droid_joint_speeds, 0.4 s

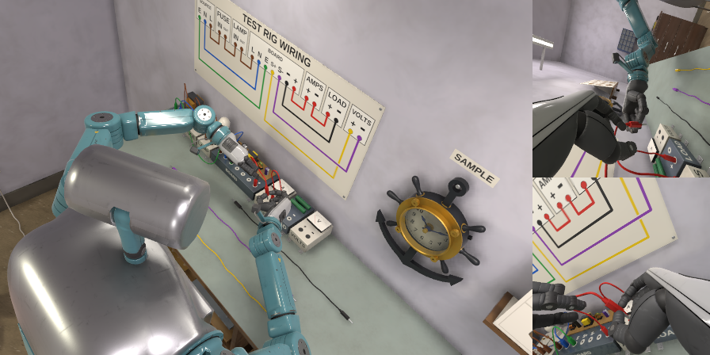R joints 49 7 -62 89 -6 -38 125, 563 147 167, 24 92 -31, 97 -25 0, 1, tips 17 35 106, 19 56 108, 6 45 65. L joints 70 58 -66 86 142 -52 -105, 552 205 206, 44 -49 -76, 18 87 -46, 12, tips 15 -28 124, 15 -67 125, 6 -43 74. Torso joints 296. Base. Camera -79 -393 1136, 52 44 -73, 75 -65 13

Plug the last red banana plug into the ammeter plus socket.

[0.01, 0.00, 0.00, 0.01, 0.01, -0.01, 0.00, 1.00, 0.000, 0.000, 0.000, 0.000, 0.000, 0.000, 0.000, 0.000, 0.000, -0.15, -0.24, 0.15, -0.07, 0.01, 0.01, 0.01, 0.87, 0.000, 0.000, 0.000, 0.000, 0.000, 0.000, 0.000, 0.000, 0.000, -0.004, 0.000, 0.000, 0.000]
